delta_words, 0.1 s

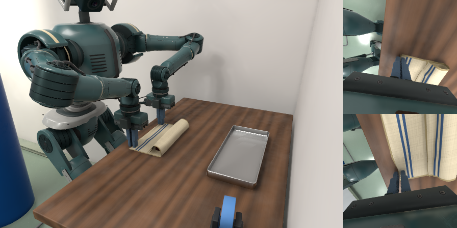R -137 447 774, 1 100 0, 90 -1 -43, 7. L -43 447 959, 0 100 0, 90 -1 -43, 2. Base. Camera 460, 0 39 92, 100 0 0

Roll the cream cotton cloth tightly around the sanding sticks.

R right 1 down 2 near 2 tipaway 0 open 1 L down 3 tipaway 0 close 2 B500500500
